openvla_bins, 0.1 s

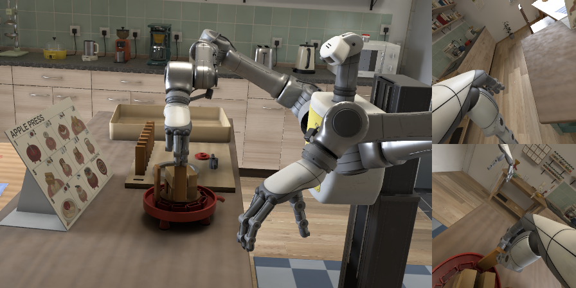R -92 42 1241, -6 96 29, 4 29 -96, 6, tips 17 40 134, 24 62 135, 7 61 135, -11 46 60. L 106 163 863, -6 95 31, 92 -7 38, 104, tips 9 10 133, 25 -112 135, 6 -113 135, -11 -113 131. Camera 625, 6 -95 -31

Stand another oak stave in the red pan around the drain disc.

128 131 130 128 128 128 0 128 128 128 128 128 128 128 128 128 128 128 128 128 128 128 128 128 128 255 128 128 128 128 128 128 128 128 128 128 128 128
